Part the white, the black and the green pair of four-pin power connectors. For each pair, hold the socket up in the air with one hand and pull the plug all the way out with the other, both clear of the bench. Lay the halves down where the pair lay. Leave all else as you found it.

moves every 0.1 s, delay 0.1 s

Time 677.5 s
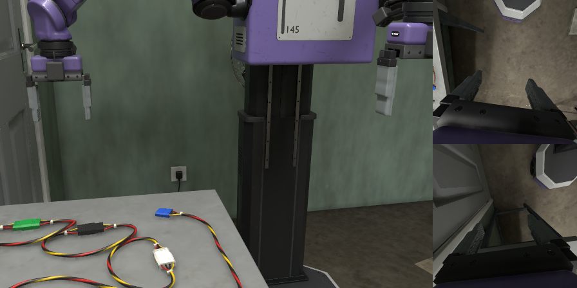C517 R415557473500600500598500521094e483456456 L574540413500600500598500521094e613456481

hold
R502500497500497500500 L497501500501497500500
R506501492500492500496 L493502501503493501492
R512502482500483500500 L484505501508484503500
R520504471500472500496 L475507501512475505492
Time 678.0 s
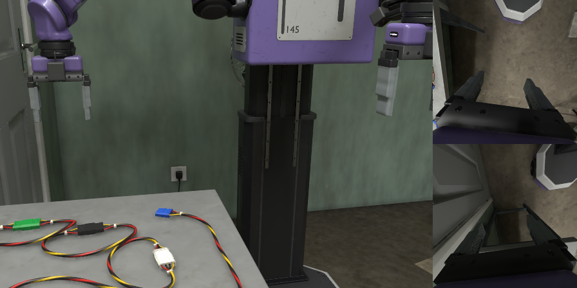C517 R416557471500600500597500526090e484456456 L572540413500600502597500525086e613457481

R528505458500460500500 L463510500516465508500
R534506449500451500496 L453513500519457512493
R538507443500445500500e524489505 L446514499519451516500
R540507440500443500495e521490506 L443514498518449519492
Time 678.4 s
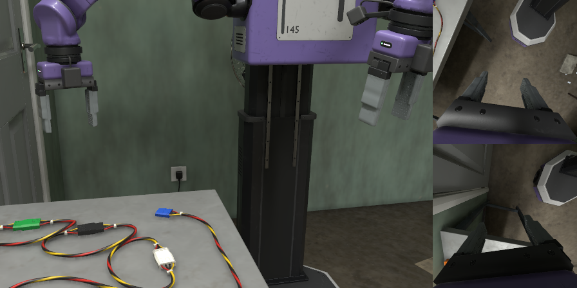C517 R425559458500600500576500565082e490454457 L560543413486598517580501561071e606467477

R541507439500442500500 L442513496515448522500
R541506439500442500496 L442512494512448524492
R541506440500441500500 L442511491509447526500
R541507440499441499496 L443511489505447527492
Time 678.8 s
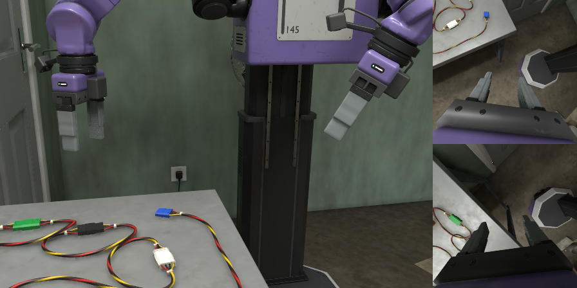C517 R438562438500600501521499598073e497452458 L541548412454587516533500594055e603476475

R541508440499442499500e505504498 L444510487500447528500
R541507439499442499496e507510495 L447510486496447528492
R540507439499442500500e513518491 L452509486493449525500
R541507439499442500496e518525489 L459509487491453521500
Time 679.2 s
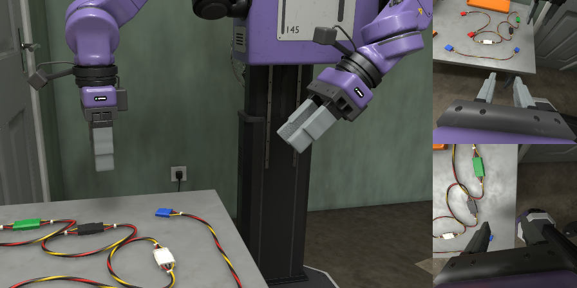C517 R451564419500600500456500590065e500453457 L523551408429568482475500597039e608473475

R541507440500442500500e521533487 L469507490491462516500
R541508440500442500496e520537487 L479504493492472511500
R541508440500442500500e516540487 L488501495494482507500
R541508439499442499496e512545488
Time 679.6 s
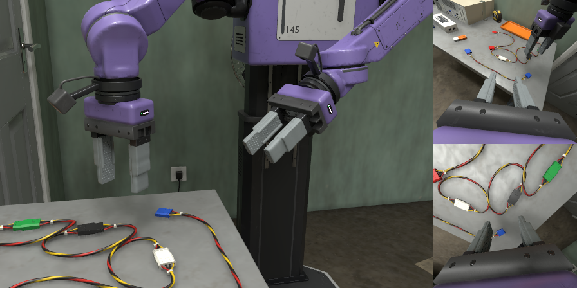C517 R464566399500600501410499544057e507463453 L512554405433553448438499579039e609480473

R539507443499445499500e506545489
R535506448499449499500e501546490
R529505458499459500500e499540493 L500500500499500500500
R521504469499470500500e496532495
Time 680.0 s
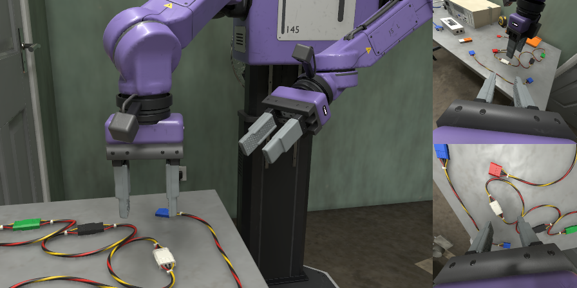C517 R476568381500600501401500485053e509477450 L512554404435550443434499575039e610484473

R513503481499482500500
hold
hold
R500500500500499500500
